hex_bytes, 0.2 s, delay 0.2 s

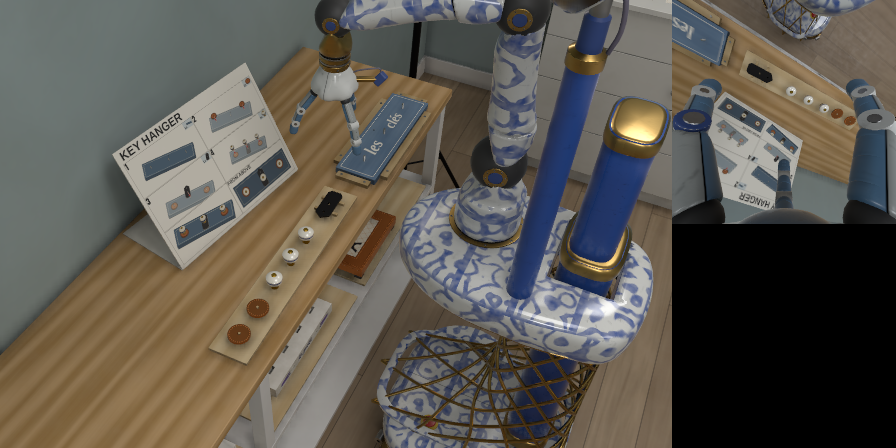R 4 945 1204, 0 100 0, -45 0 -89, 142, tips 0 -82 147, 71 41 147, -71 41 147. Base. Camera 1265, 1 71 70, 100 -1 0

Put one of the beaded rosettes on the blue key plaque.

7F08E18297F37E78550868008598007B37DA80084D7DA800800800800
